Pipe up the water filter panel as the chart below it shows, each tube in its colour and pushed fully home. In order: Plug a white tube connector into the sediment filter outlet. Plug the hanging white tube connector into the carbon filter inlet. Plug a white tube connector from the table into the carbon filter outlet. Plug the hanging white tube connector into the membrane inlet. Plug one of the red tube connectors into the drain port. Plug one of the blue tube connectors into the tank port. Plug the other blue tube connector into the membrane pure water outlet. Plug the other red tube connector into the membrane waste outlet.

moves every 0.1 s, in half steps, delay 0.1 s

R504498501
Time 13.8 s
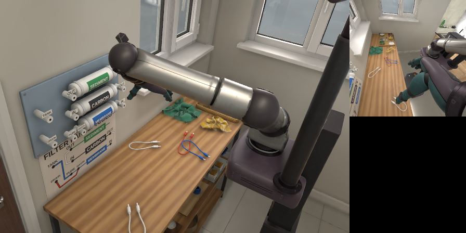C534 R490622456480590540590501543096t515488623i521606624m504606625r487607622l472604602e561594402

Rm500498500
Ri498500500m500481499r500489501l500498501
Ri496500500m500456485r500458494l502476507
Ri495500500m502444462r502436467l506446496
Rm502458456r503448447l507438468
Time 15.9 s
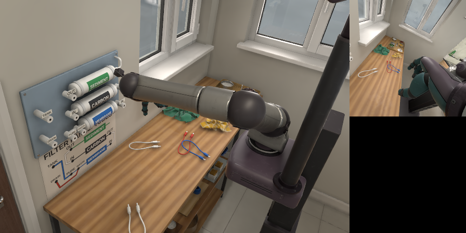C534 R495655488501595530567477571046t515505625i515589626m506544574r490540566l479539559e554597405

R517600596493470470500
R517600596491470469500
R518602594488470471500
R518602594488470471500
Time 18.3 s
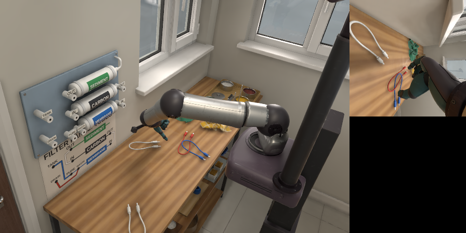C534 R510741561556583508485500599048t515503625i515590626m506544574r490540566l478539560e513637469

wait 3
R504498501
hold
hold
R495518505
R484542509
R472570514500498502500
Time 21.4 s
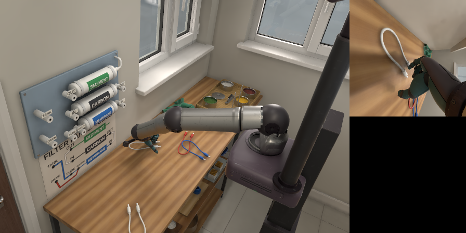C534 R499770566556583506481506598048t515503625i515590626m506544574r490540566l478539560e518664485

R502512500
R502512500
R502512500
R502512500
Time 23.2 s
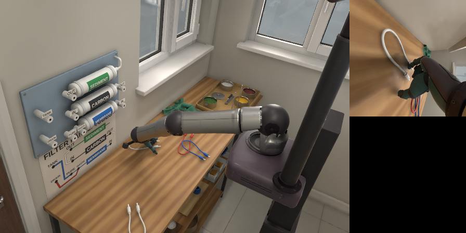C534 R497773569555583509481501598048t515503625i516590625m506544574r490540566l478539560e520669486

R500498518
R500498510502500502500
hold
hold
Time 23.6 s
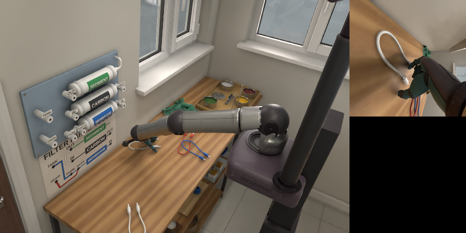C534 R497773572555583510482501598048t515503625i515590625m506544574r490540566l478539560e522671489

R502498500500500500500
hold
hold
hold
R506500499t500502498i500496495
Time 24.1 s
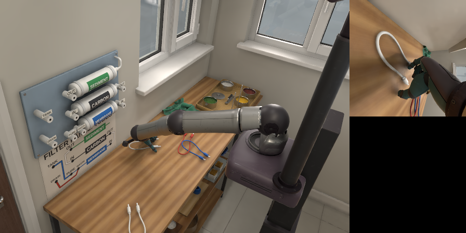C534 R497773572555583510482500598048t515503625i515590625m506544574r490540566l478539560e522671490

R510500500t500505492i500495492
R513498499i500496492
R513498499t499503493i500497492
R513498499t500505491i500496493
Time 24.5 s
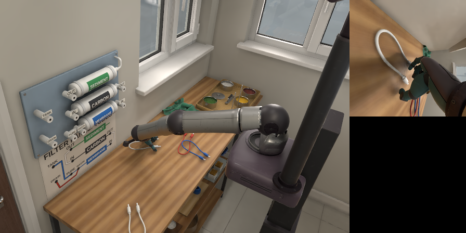C534 R498773572555583510482501598041t515508619i515585618m506544574r490540566l478539560e522671489

R513500499500502500500t501506491i501495492
R513504499t501506492i501495494
R512508501t500505495i501496496
R510510500t500505498i500496499
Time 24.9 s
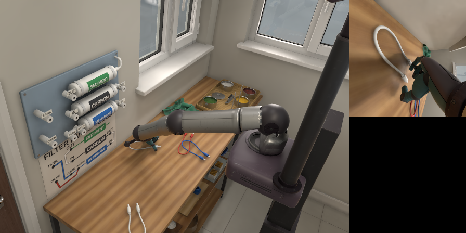C534 R500773572555583509482501598031t516514609i516579609m506544574r490540566l478539560e521670488

R506512501t501505499i501495500
R504512499t501505500i501495500
R504512499i501495500
R504510499i500495500
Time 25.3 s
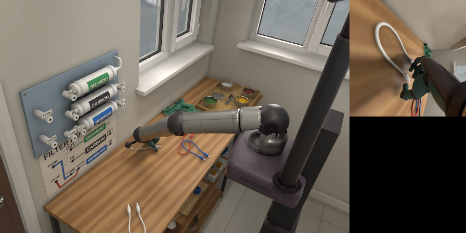C534 R501775572555583509482501598023t517520606i517573608m506544574r490540566l478539560e522672489

R502506500t500502500i500495500
Ri500495500
R502500500t500503500i500495500
Rt501504500i501495500
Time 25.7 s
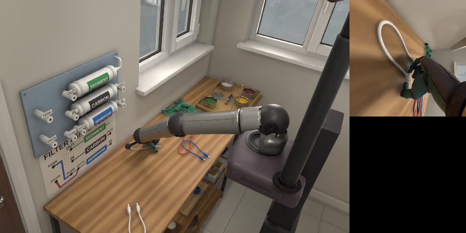C534 R501777572555583509482501598018t517523607i517568608m506544574r490540566l478539560e523673489

Ri501495500
Rt501504500i501495500
Rt500503500i500495500
Rt500504500i500495500
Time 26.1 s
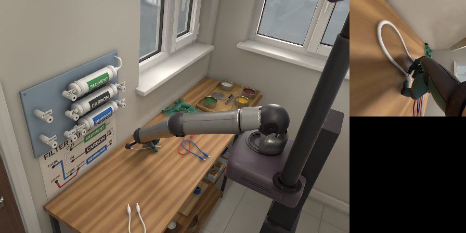C534 R501777572555583509482500598010t518527607i518562608m506543574r490540566l478539560e523673489

Rt499498499i500495500
Rt500497500i501495500
Rt500500499i500499500
Rt501507499i501497498m500500498r500501499l500500499
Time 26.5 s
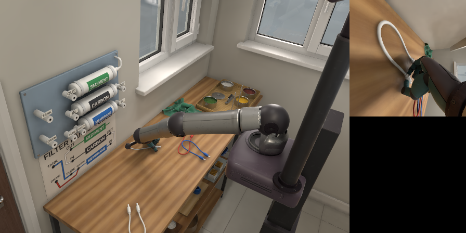C534 R501777572555583509482500598007t517528606i518557608m506543574r490540566l478539560e523673489

Rt501512496i501493495m500500497r500500497l501500497
Rt501513495i502490494m500500497
Rt501510496m500500497r500500497l501501497
Rt501510495i502489494m500500497r500500497l501501497
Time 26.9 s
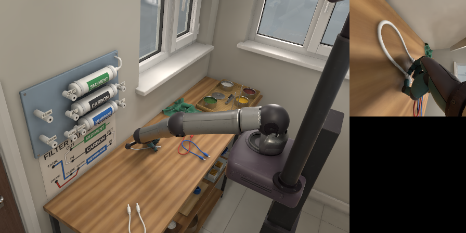C534 R501777572555583509482501598003t518532606i519557607m506544572r490540564l479539557e523673489

Rm500500497r500500497
Rm500500497r500500497l500500498
Rm500500497r500500497l500500498
R504494501t502515491i504484489m500500497l500500498
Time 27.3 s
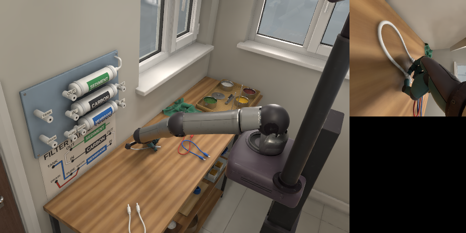C534 R501777572555583509482501598003t518532607i518558608m506544568r490540560l479540554e523673489

R504480501t502518489i504481487m500500497r500501498l500501498
R502458498500496500500t502519489m500500497r500501498
R499434494498492498500t500514492i503484491r500501498l500501498
R498410489497486497500t500510495i502488494m500501498r500501498
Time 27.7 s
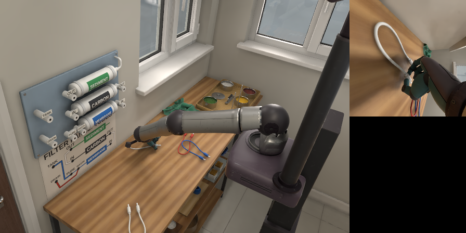C534 R501773572555583510481501598003t519533607i519557608m506544564r490541557l479541552e521670488

R498388483493478494500t500509495l500501499
R497372477491470494500m500501499r499502499
R498366473488466491500
R498366471486462491500
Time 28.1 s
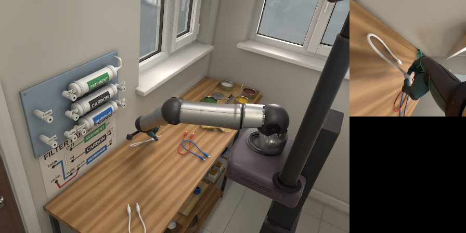C534 R500754569556582514468505595003t518533607i518557608m506545562r490542556l478542550e515652480

R496366470483460492500
R497368469481458492500
R497370469479458493500
R497374467477458493500
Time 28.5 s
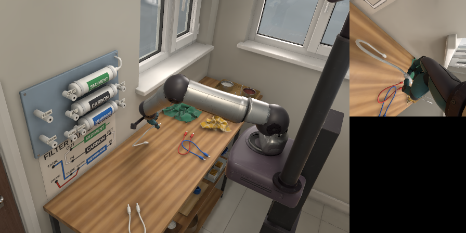C534 R499731564556581520447516583003t518533607i518557609m506545562r490543556l478542550e516626475

R495376466479458495500t500510494i503487492
R494376464479458495500
R493376459480456498500t500512493i503486491
R492378455482456500500t500515491i503484489
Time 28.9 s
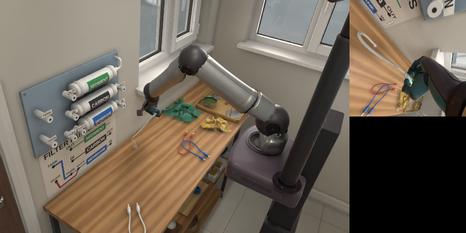C534 R497710558553582523429527565003t518533607i518557608m506545562r490543556l478542550e526600479

R491380451483456502500t501517490i504482488
R490382446487454503500t501518489i504480486
R487384442488454506500t502520487i504479484
R486388435492454506500
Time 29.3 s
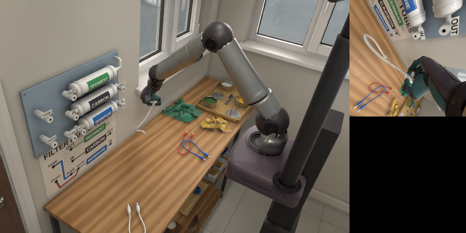C534 R495690550545585529414531541003t517533607i519557609m506545562r490543556l478542550e543580482

R484394433496454507500
R483402429500454508500
R482410426504454511500
R480416424508456512500
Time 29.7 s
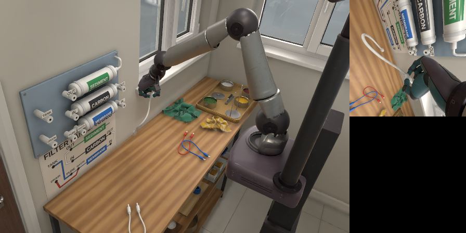C534 R491672539531587539405527515003t517533607i518557609m506545562r490543556l478542550e560567480

R479424421510456510500t502518489i505480485
R477428419510456510500t501516490i504481487
R473432418508454510500t501512493i503485490m500501499r500501499
R471436418504454509500t500508495i502488493
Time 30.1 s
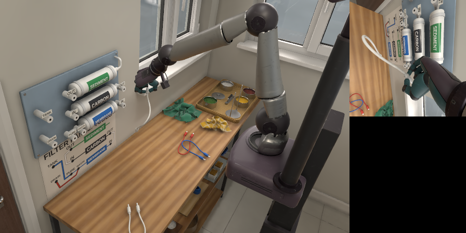C534 R486659525514585550403521491003t517533607i518557609m506545562r490543556l478542550e572561476

R468440417502454511500t500509495i502487492
R463446418497454512500t501508495i503488492m500500501
R458452421491454510500
R456458422487456511500t501510494i500486491r500500501
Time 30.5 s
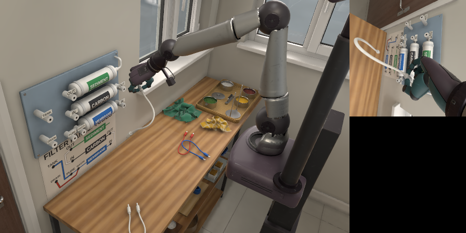C534 R478650511494585552408516465003t517533606i521557609m506546562r490543555l478542550e580559475

R453466426481458512500t501512494i500485490
R450474431478460514500t502514492i501483488
R449482435474462515500t503516491i502481487
R448488441472462516500t503518489i503479484
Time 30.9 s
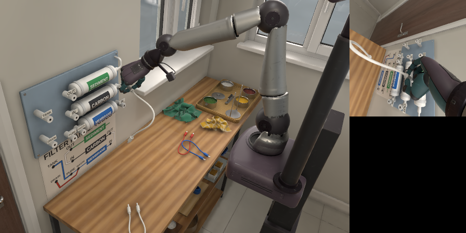C534 R469644498477589540419505442003t516534606i519557609m506546562r490543556l478542550e582560481

R445492444469464518500t504519488
R444496446469466518500
R440498449469466520500
R436500455473468520500
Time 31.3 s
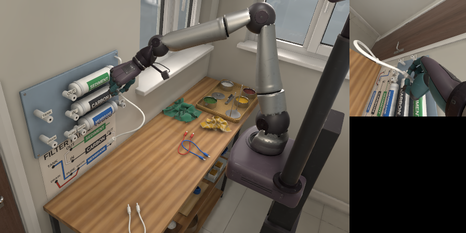C534 R458644488462591519433487427003t517534606i519557609m506546562r490543556l478542550e577565495

R431504462475470521500
R434508473480476518500
R441510487485482513500
R458510497
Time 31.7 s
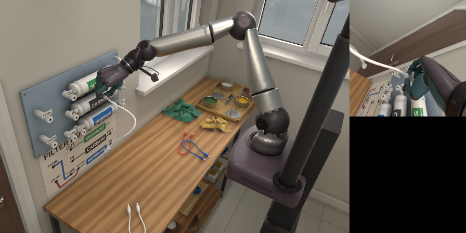C534 R446644481451587499448470420003t517534606i519557609m506546562r490543556l478542550e568577511

R473506502497494505500
hold
R496500501t502515492i503481487r500500499
Rt502510494i503485490m500500499
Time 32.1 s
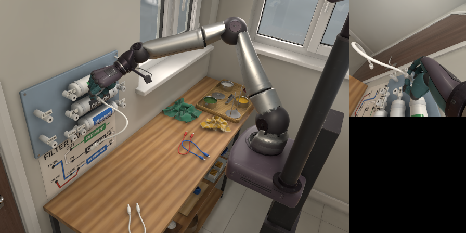C534 R441646481448586495452467419003t517534606i519557609m506546562r490543556l478542550e563584515

Rt502507496i502488492
hold
Rt501508496
R504498499498500500500
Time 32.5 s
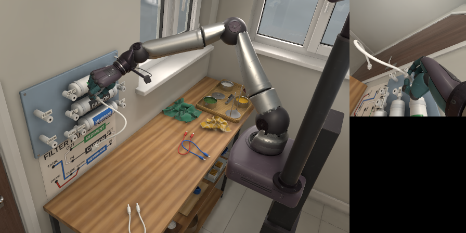C534 R441646481448585495452467419003t518533607i518557609m506546562r490543555l478542550e562584515

hold
hold
hold
hold
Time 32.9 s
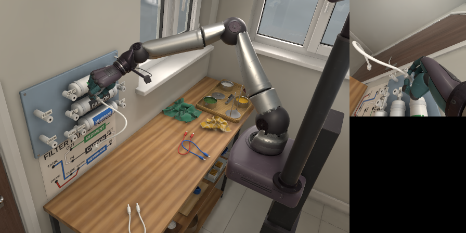C534 R441646481449586494452466419003t518533607i518557609m506546562r490543555l478542550e562584515

hold
hold
hold
R489506502
R473514502498498498500
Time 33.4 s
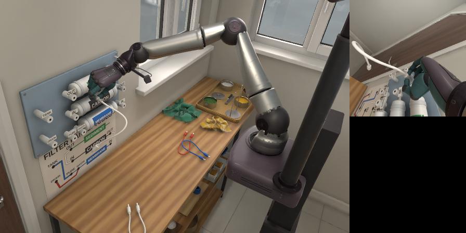C534 R441646481449586494452466419003t518533607i518557609m506546562r490543555l478542550e562584515

R456524502497496495500
R448528503497496495500
R452526503
R460522505498498498500t500510495i503486491m500499501
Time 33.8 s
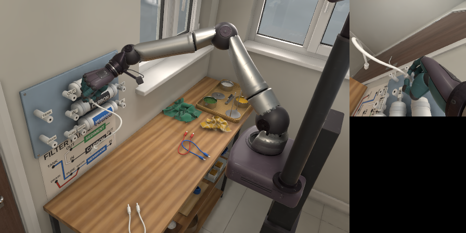C534 R433650481451587492453466418003t518533607i518557609m506546562r490543555l478542550e555589515

R470512506t500509495i503487491
R480504508t500508496i502488492m500500501
hold
R497498505
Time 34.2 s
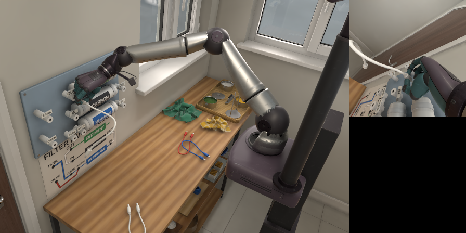C534 R427652482452587491453466418002t517533606i524556608m506545563r490543555l478542550e549594514

Rt503508496
R502498502
hold
hold
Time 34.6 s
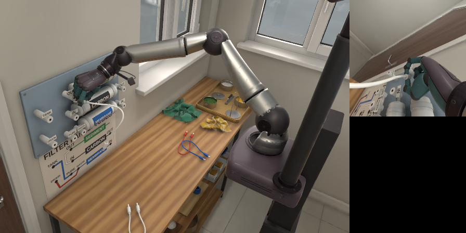C534 R427652483451587491453466418001t515534606i527555608m506545563r490543555l478542550e548595514

Rt505507496i494489492
hold
Rt506508496
hold
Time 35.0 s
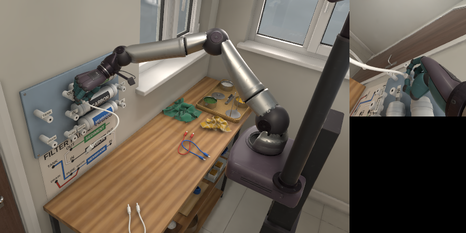C534 R427652483451587491453466418002t518534607i521557609m506545563r490543555l478542550e548595514

hold
Rt501508496i500488492
hold
hold
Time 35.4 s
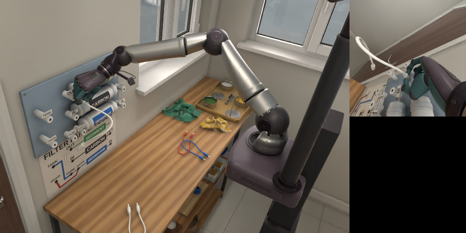C534 R427652483451587491453466418003t520533607i524556608m506545563r490543555l478542550e548595514

Ri495488492
Rt503509495
hold
Rt503509495i500488492
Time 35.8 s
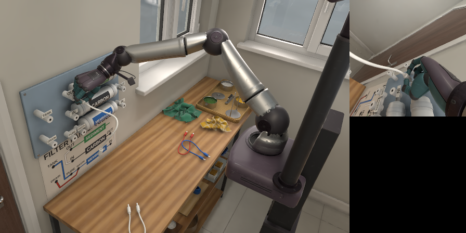C534 R427652483452587491453466418003t519533607i520557608m506545563r490543555l478542550e548595514

Ri502489493
hold
hold
Ri495488492
